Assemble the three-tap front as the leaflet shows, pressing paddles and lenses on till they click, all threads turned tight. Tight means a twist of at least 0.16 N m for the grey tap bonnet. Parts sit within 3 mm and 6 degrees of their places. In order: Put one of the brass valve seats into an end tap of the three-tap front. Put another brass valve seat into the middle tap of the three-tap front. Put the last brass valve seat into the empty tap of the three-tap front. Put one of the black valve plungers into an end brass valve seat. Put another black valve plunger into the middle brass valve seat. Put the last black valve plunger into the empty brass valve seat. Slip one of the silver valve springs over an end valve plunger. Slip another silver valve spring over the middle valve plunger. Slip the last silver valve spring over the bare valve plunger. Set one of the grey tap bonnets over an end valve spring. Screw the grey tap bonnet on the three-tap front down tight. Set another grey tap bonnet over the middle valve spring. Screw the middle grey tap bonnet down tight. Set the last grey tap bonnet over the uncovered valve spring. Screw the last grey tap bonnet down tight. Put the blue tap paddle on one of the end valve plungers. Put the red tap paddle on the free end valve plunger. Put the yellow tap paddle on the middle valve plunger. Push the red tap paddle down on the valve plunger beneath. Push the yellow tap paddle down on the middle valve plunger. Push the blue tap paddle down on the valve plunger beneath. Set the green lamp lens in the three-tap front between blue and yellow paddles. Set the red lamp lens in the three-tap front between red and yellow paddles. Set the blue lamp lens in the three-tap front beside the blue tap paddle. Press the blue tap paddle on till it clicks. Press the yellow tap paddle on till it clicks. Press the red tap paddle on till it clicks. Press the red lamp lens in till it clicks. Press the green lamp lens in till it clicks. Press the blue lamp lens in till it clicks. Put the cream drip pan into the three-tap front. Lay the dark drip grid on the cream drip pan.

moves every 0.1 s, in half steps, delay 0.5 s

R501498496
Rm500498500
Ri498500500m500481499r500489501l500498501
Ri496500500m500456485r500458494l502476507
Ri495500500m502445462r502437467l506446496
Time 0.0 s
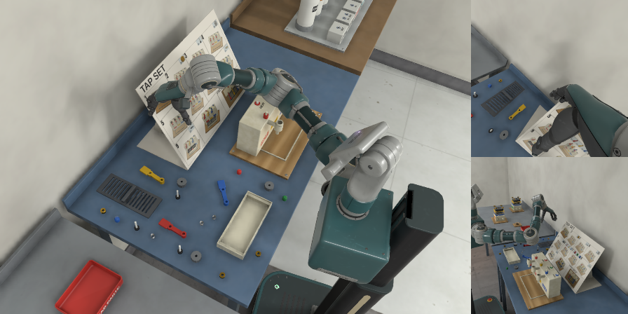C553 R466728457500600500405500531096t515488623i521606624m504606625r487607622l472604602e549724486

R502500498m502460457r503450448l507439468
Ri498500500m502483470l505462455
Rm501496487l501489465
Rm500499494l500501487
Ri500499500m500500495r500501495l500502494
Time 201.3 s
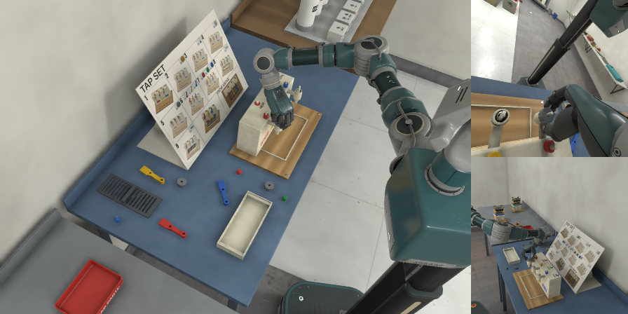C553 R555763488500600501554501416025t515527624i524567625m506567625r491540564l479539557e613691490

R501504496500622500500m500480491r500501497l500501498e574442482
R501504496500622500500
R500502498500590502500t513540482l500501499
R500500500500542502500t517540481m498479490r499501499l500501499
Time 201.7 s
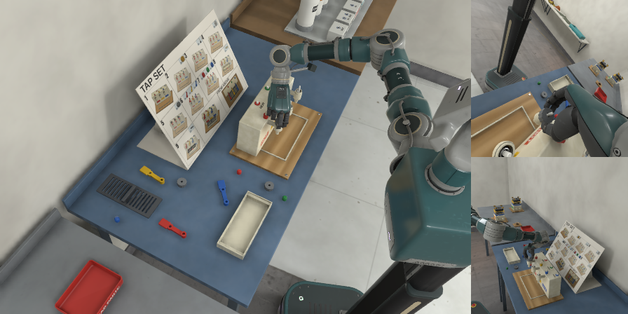C553 R556763488500600500489500401024t513527624i524566625m506566625r491540561l479539555e626684490

Rt520539482m498478490
R498502500
Rt521540481r500502499
R498502500502514500500
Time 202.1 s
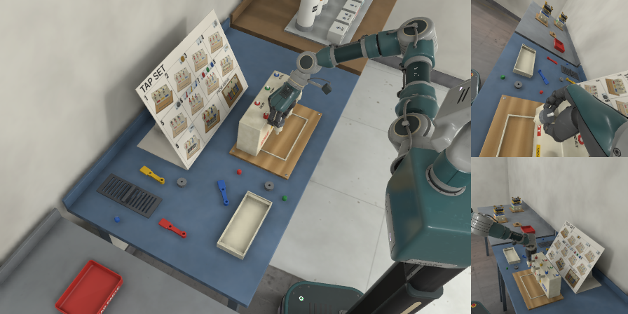C553 R556763488500600500417500445022t506528623i525564624m507567625r490540557l479540552e640672486

R500502500502530500500t522540481
R500502500502536500500t523540480
R500502500500536498500t525540480
R500500500500526498500
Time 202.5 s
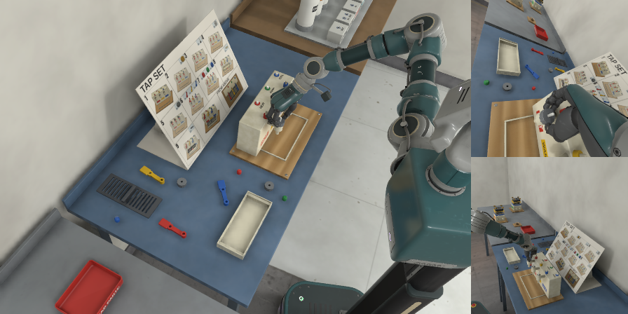C553 R556763488499600500409499460022t505529623i525563624m506567625r490541557l478541551e642669485

hold
Rt517540480m498475489
R498502508t508536482i496483494m499472488
Rt493513494m500480491l500501500
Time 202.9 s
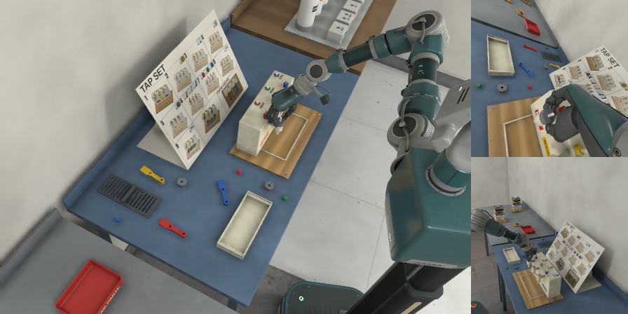C553 R556763488499600500404499473021t503529623i525563624m507567625r490543556l478541551e643666485

R508500508t491503500i500492497m503487494r500500501l500500501
R506500501502500500500t488485508i501503501m504499499r500497503
R504500499t487468511i502513502m501511502r500497506l501497505
R507500497500502498500t486465511i502515502m501514502r500499505l500498504
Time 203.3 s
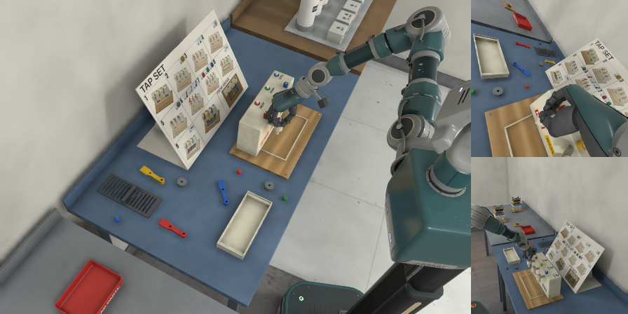C553 R554763486499600500402499482000t530554614i522558623m504561624r490543556l478541551e640663485

R508500502500496498500t487464510m501514502r500500504l500499503
R511502507502486498500t485460509m501506501r500500502l500500502
R514504509502460498500t483457507r500500502
R516504512502434498500t481453506r500500502l501500502
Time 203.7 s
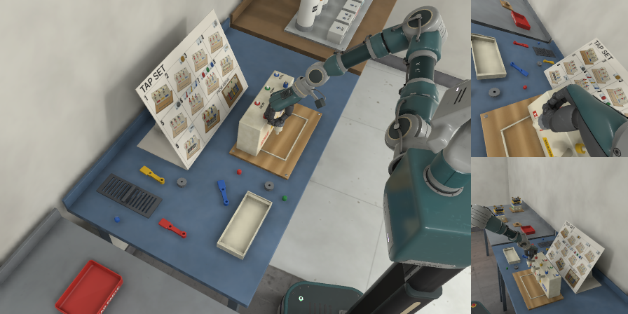C553 R553763487499600500402499482000t530557613i522558623m505559623r490542557l478541552e640663485

R515504516502416498500t481449505m500499500r500500502
R516504518502412498500t483460507m500499500r500500502l501500502
R517506524502436500500t491479507i500496500m500495500
R514508528502470500500t494482507m500495500
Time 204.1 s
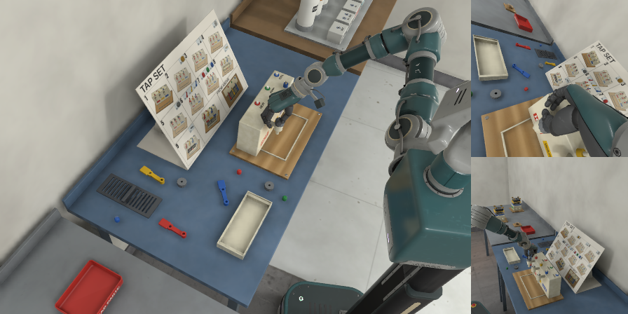C553 R552763485499600500403499475011t524547617i524572625m506573625r490540563l478539557e641667485

Rt495483507i500496501m500495500
Rt494483508i500496501m500495500
Rt494483508i500495500m500495500
Rt494483508i500493499m500495499
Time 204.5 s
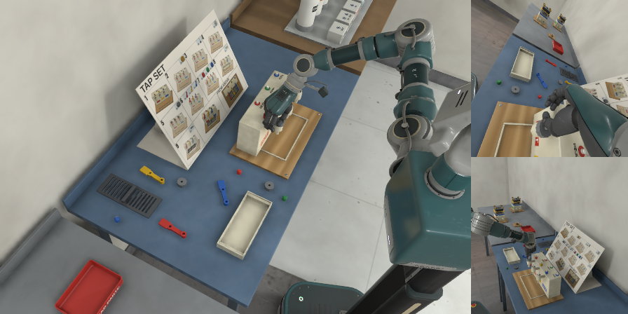C553 R553762483500600499428499431013t520544618i524572625m506572625r490540565l479539558e637675487

Rt493483509i500493500m500495500
Rt493483509m500495500
Rt493484508i499492499m500496500
R504506511t493486507i499489498m500495500
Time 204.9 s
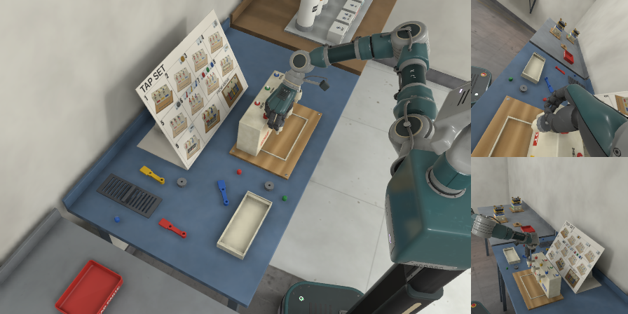C553 R554763485499600499438499422000t521555616i524568626m506566626r490540566l479539559e636677488

Ri499488498m500495500
Rm500500499
Ri498487498m500501499
Rt494495502i496486496m500493497r500500499
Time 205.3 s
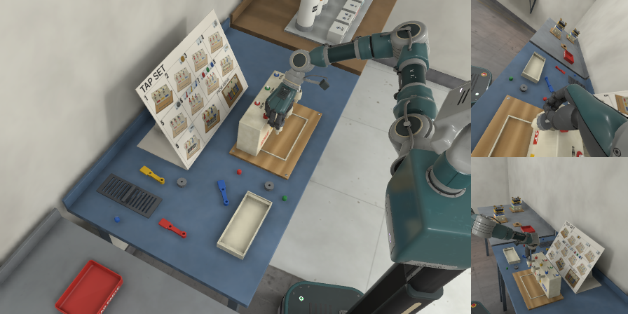C553 R554763486499600499438499422000t522557617i525565627m506560625r490540566l479539559e636677488

Rt496509495i494479492m499485494r500500497l500500498
Rt498521485i492472487m499479489
R504506509502516498500t499521485i493472487r500500497l501500497
R506504508502536498500i493473488r500500497
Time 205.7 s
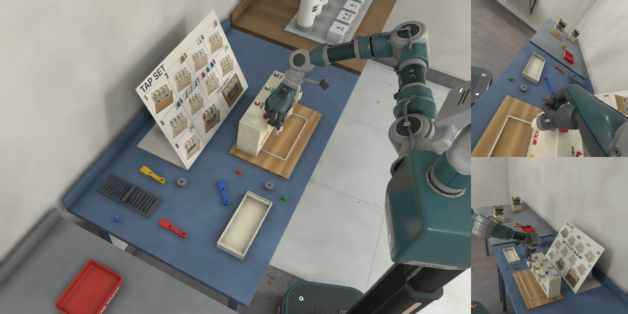C553 R554762486499600499438499422000t523557619i526563628m506557626r490540566l479539559e635677488

R510502509504548501500t503513491i493483492r500500497l501501498
R510500509502552500500r500500497l500500498
R510502509502552498500r500500497l500500498
R510502509502552498500l500500498
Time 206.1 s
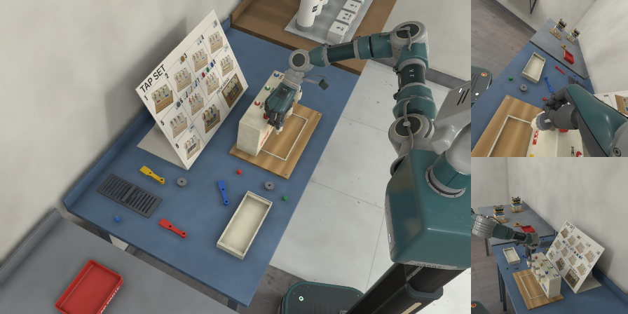C553 R554763486499600499437499422000t517560617i527557626m505553624r490540563l479539557e636677488

R512502509502552498500t502508494i494488494r500501498l500501498
R514502509502552498500t502507495i494490495r500501498l500501498
R514502509502538498500t501501500i498491495m501487493r500501497l500501498
Rt502493505i502494497m502491495l500501498
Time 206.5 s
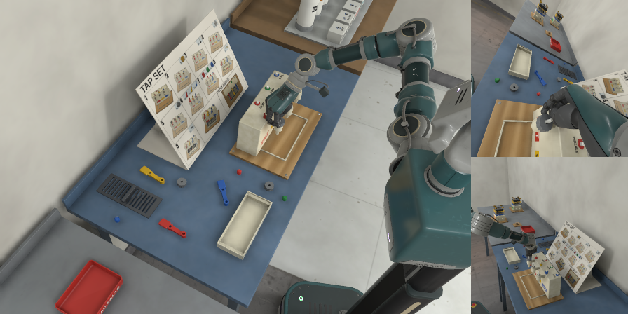C553 R553763486499600499418499443000t517567612i526549623m504551623r490540560l479540555e640673487

Rt500486509i501500499m503494497r499501497l500501498
R514502509500504500500t499480511i501506502m503498500l500501498
Rt497478511i500506501m501498500r499502500l500501499
Ri500504501r500501502l500500502
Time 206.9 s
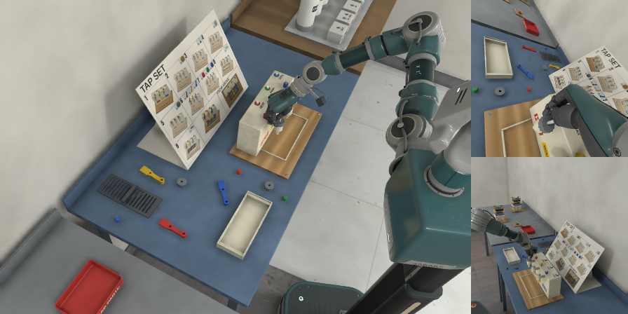C553 R553763485499600500402499479000t514569611i522549623m503554624r490541557l479541552e641665485

Rt496480509i502503500r500500504l501499503
R513504507503500497500t496478508i502504500m500498498l501499503
R520504511502498498500t495469508i503511501m500506499r500499504l501499503
R521502509500500498500t495466507i502518502m500512499r500498507l501498506
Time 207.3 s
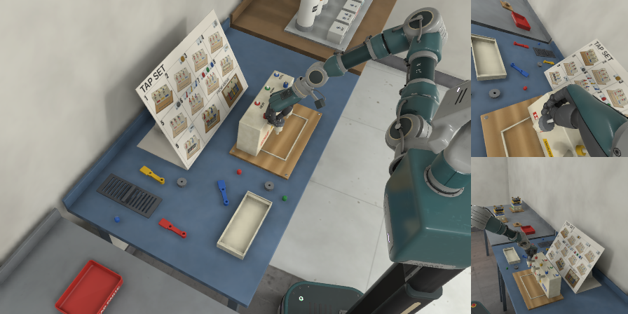C553 R553763486498600500401498483000t517566614i525550623m506557625r490542554l478542550e641664485

R517502508t494459509i502519502m500512500r500500505l500499504
R517502506500496498500t494452510m500509500r500500504
R521502505502486498500t494445508i499505500r500500502l500500502
R523504507503462497500t495444507i498501500m500501500l501499503
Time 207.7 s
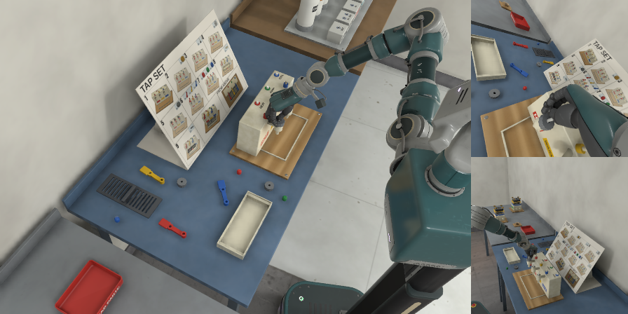C553 R554763486499600500402499483000t517562618i527553623m506560626r490542558l478541552e642664485

R527504508501434496500t496445507i497500500r500499501
R522512511498416498500t495449506l500500501
R507520506498410498500t496464504i498500501m500499500
R494510499500434500500t499494501i499497501m500499500
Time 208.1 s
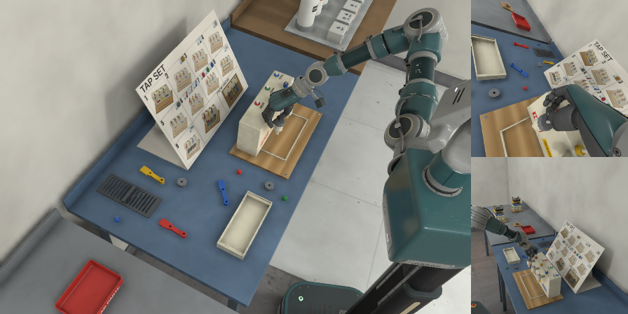C553 R553763487498600500402498480002t518555616i529573625m506572625r490541564l478540557e642666485

R497500493500470500500i499501500m500499500
hold
Rt501503500i499502500
Rt501503500
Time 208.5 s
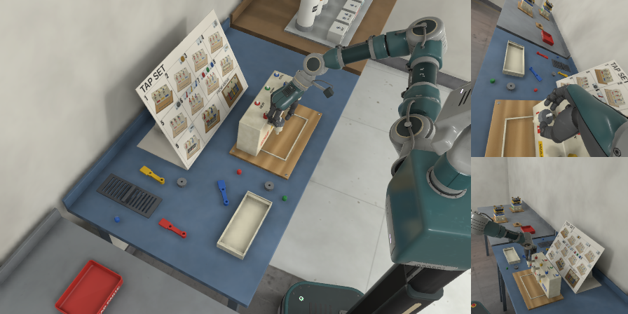C553 R558763489499600500422499438054t515505624i526573625m506575626r490540566l479539560e640676487

Rt500503500
Rt500504500
Rt500504500
Rt500504500
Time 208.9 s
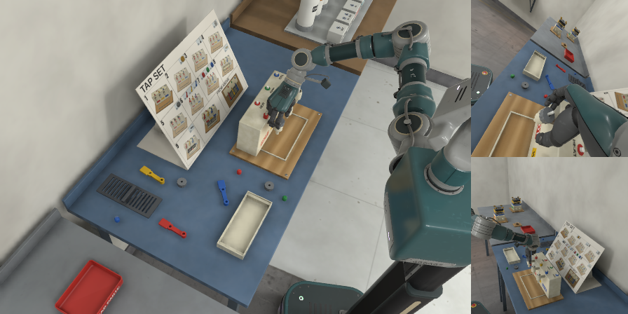C553 R556763488499600500437499422054t514505625i525574625m506574626r490540566l478539560e637677488

Rt500505500
Rt500506500
Rt500506500
Rt500506500
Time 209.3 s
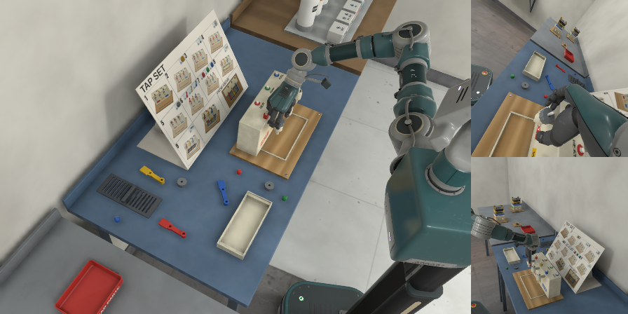C553 R556763488499600500437499422050t515509625i524574625m506574626r490540566l478539560e637677488

Rt500506500
Rt500506500
Rt500506500
Rt500506500
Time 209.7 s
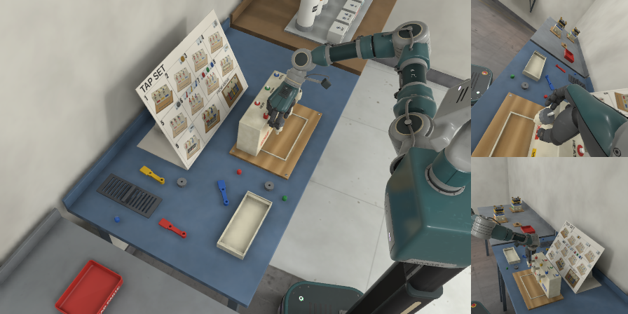C553 R556763488499600500437499422044t515515625i524574625m506574626r490540566l478539560e637677488

Rt500506500
Rt500503499i500499500m500498500
Rt501514496i499493499m500493498r500501499l501500498
Rt502527490i498486497m500486496r500500497l501500497
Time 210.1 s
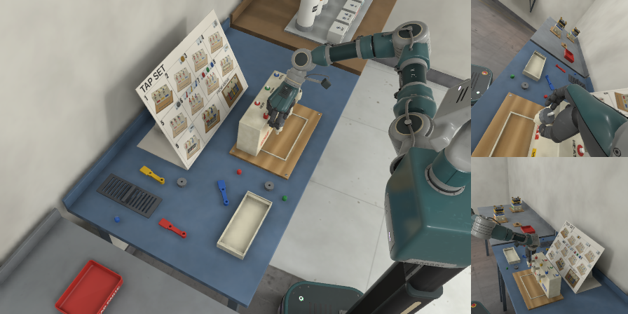C553 R556763488499600500437499422037t515522625i524574625m506574626r490540566l478539560e637677488

Rt504539482i498481495m500482493
Ri498483495r500500497l501500497
Rt504538482i498482495m499481493r500500497
R499498494500514500500l500500498
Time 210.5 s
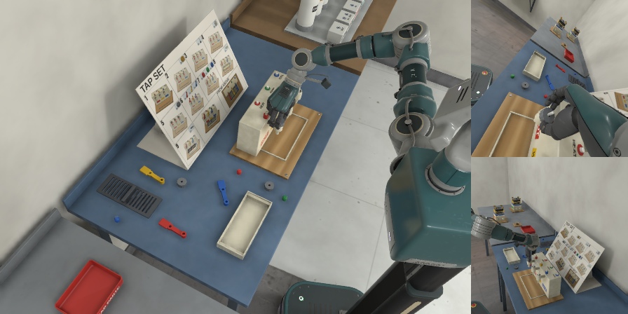C553 R556763488499600500437499422032t515526625i524573625m506573625r490540566l478539560e637677488

R499498494500534500500r500500497l500500498
R499500496500546500500t506539481l500500498
R499500496500550500500
R499500496500552500500t510539481r500501498l500501498
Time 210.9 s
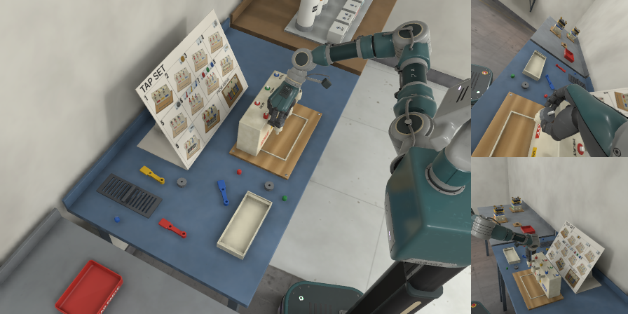C553 R556763489499600500437500422025t516530624i523569625m506570624r490540563l479539556e637677488

R497500497500552500500
R496500499502552500500t516539481m501481492e504464493
R498500500502552500500t519539481r499501499l500501499
R498500502502538500500
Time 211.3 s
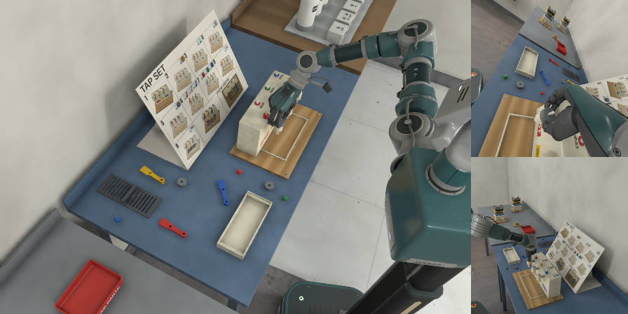C553 R557763488499600500420500439024t510530624i524567625m505569625r490540559l479539553e642673486

R495500503502520500500
Rt517538481m498478491r500502499l500501499
hold
Rt517535484i497489496m498480492
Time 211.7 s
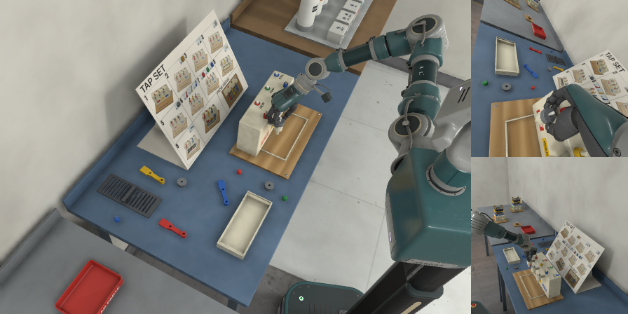C553 R557763487499600500404499471022t505530623i525565624m507570625r490541557l479540552e643666484

Rt508517495i498495498m499491497r500499500
Rt499500500i500501500m500500501l500499501
Rt498499500m500501500
Rt499499500i500502500m500502500
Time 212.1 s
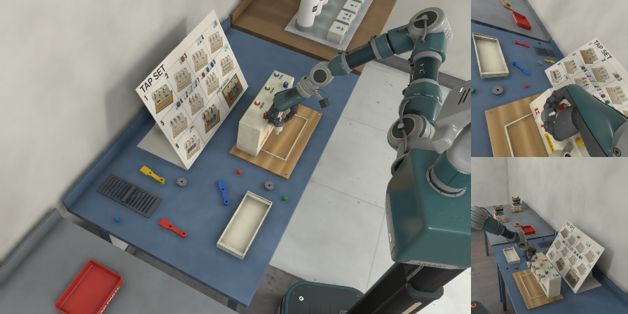C553 R557763487499600500401499483022t509531623i524564624m508571625r490542556l478541551e643663484

Rt500499499i500502500m500502499
Rt499498499i500503500m500504500
Rt503491500i499508501m499505500r500499502l501500501
Rt505491501i499509501m499503501r500499506l501498505
Rt505494501i498507501m499499500r500499505l501498505
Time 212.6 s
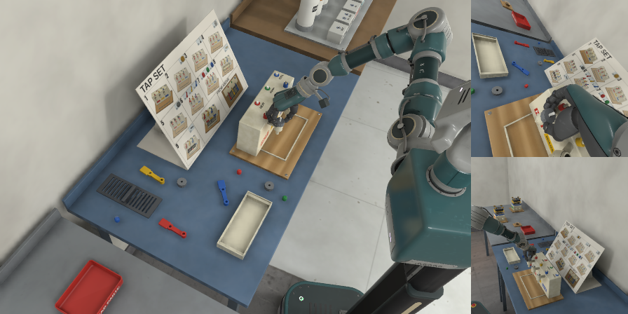C553 R556763487499600500401499483026t509528624i525565624m508572625r490542556l478541551e642663484

Rt503499500i499501500m499497500l501498504
Rt501501500i500498500r500500502l501499502
Ri500497500m500498500r500500502l500500502
Rt501501500m500499500r500500502l500500502
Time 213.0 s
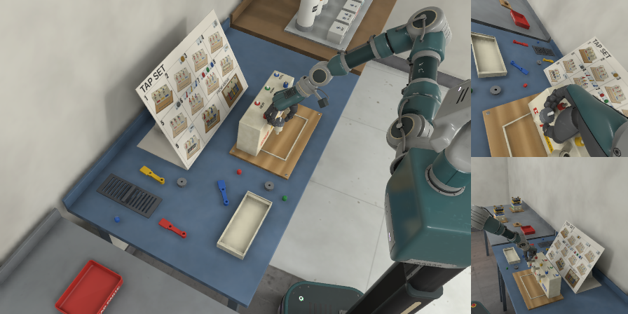C553 R556763488499600500401499484034t509524623i525570625m508576625r490541557l478541551e642663484

Rr500500502
Rr500500502l500500501
Rr500500502l500501501
hold
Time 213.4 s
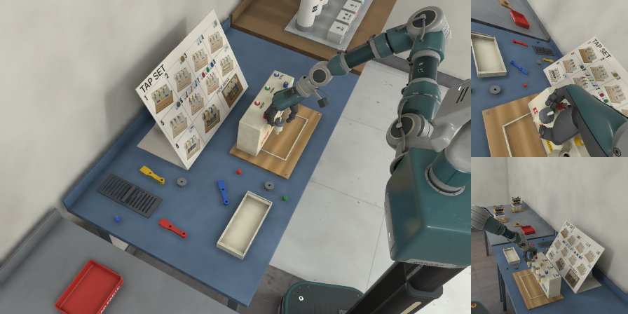C553 R556763488499600500401499484041t514519624i524575625m506575625r490540563l479538557e642663484

R499498496
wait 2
R501484496t500498500i500502500m500502500
R499466496t500497500i500504500m500503500
R494442492m500503500
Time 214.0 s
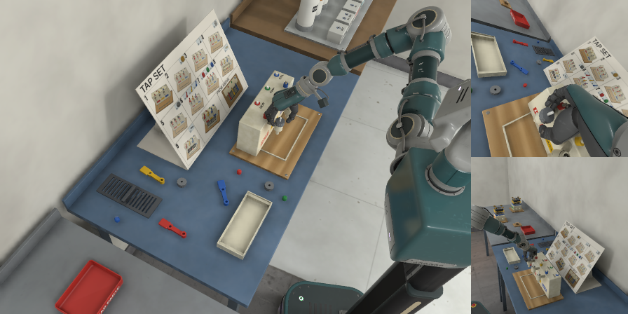C553 R556763488499600500401499484039t515520624i523574625m506574625r490540566l478539559e642663484

R481430485
R452450475
R424486462
R409522457
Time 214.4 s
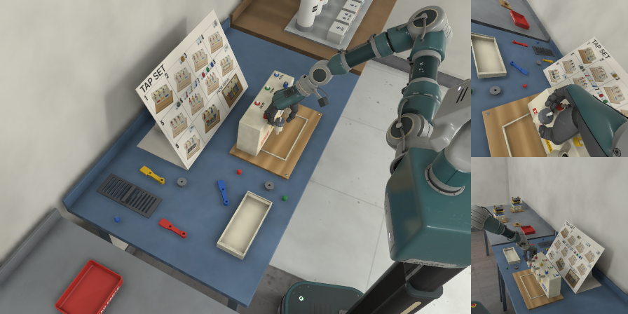C553 R556760488499600501401499484042t515518624i523575625m506576625r490540566l478539559e643661483

R409540457500498500500
R412548453500494500500
R414546454500490502500
R416546456500486502500
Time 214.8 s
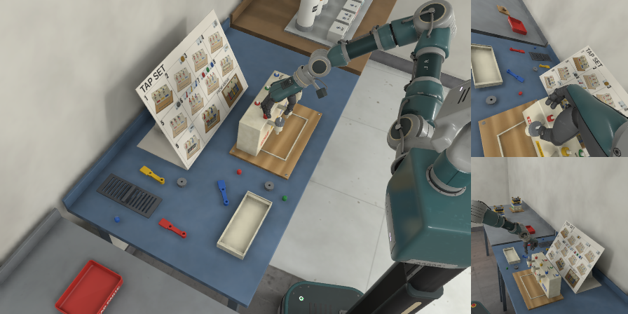C553 R549750484499600501401499484045t515517624i524577625m506577625r490540566l478539559e642657482

R415546458500484502500
R414548456500484500500
R414548454502484500500
R415548452502482500500
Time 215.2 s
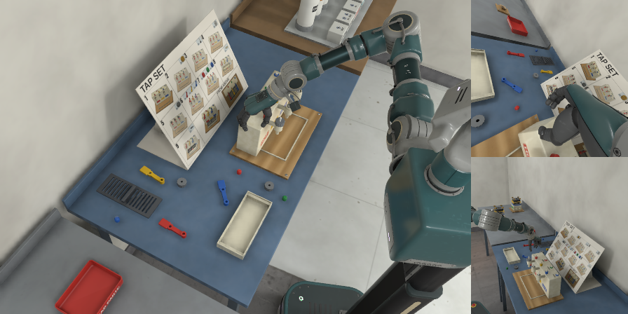C553 R530759476500600500402500481045t515517624i524577625m506577625r490540566l478539559e628670489

R414546454502482502500
R416546454500482502500
R416546454500482500500
R416546456502484500500
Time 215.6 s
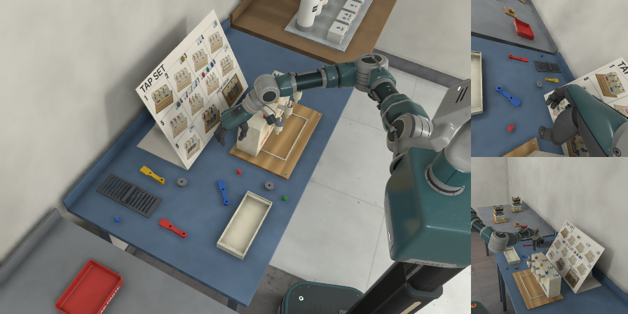C553 R509770467500600500405500469045t515517624i524578625m506577625r490540566l478539559e612712485

R418546457502484502500
R428542463502488502500
R441538470500490502500
R462530479
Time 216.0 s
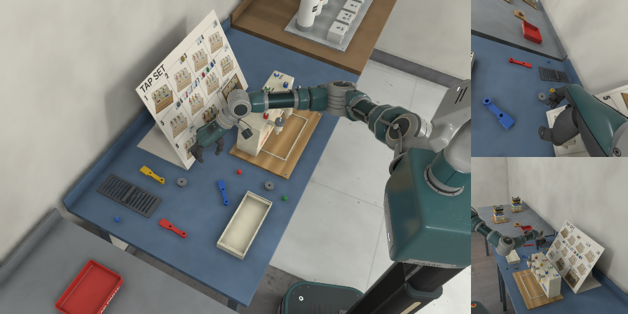C553 R493779459500600500409500458045t515517624i524578625m506577625r490540566l478539559e598724477

R481522485502498500500
R495510495
R500502498
hold
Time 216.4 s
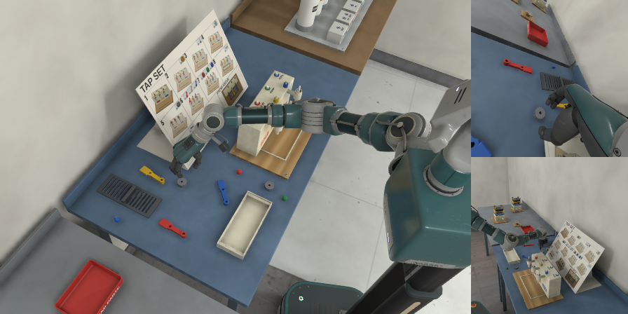C553 R476789451500600500414500448045t515517624i524578625m506577625r490540566l478539559e578730464

hold
hold
hold
hold
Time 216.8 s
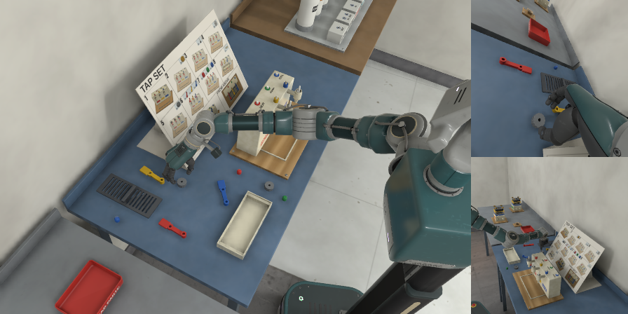C553 R471793449500600500415500447045t515517624i524578625m506577625r490540566l478539559e571731457

R504498499
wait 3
R502514498
R502528498
R503538497
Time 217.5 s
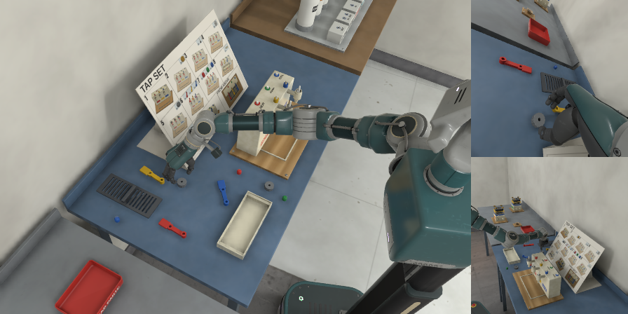C553 R472793449500600500415500447045t515517624i524578625m506577625r490540566l478539559e571731457

R503538497
R502530498
R503516497
R502504498
R502500498
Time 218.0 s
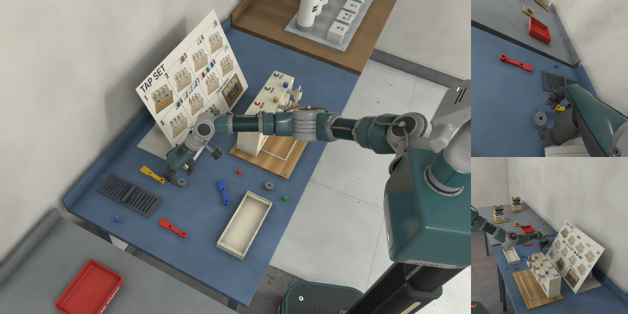C553 R472796449500600500415500447045t515517624i524578625m506577625r490540566l478539559e571732456

hold
Rt500503500i500497500m500497500
Rt500505500i500495500m500495500
Ri500495500m500495500
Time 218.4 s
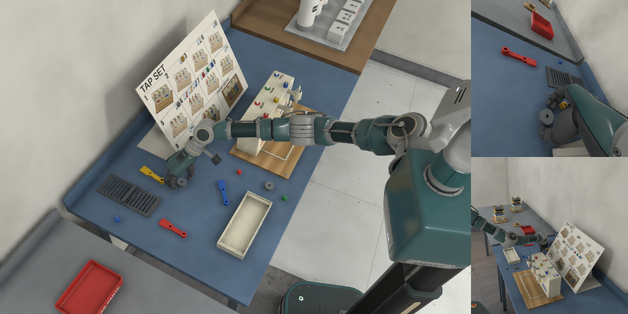C553 R472803449500600500415500447045t515517624i524578625m506577625r490540566l478539559e569734453

Rt500504500i500495500m500495500
Rt500503500i500495500m500495500
Ri500495500m500495500
Rt500503500i500495500m500495500
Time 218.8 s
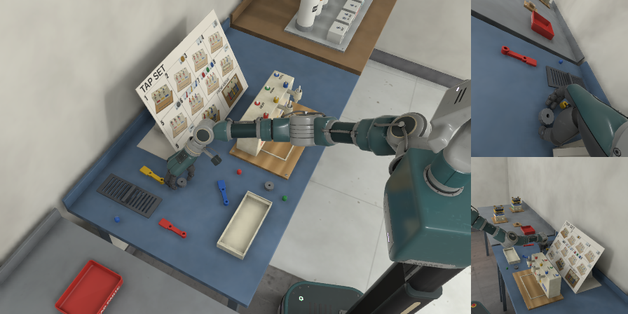C553 R472803449500600500415500447043t515518624i524576625m506576625r490540566l478539559e569734453

Ri500495500m500495500
Rt500498500i500495500m500501500
Rt500504499i500498499m500498499
Rt501513497i499496498m500495497r500500498l501500498
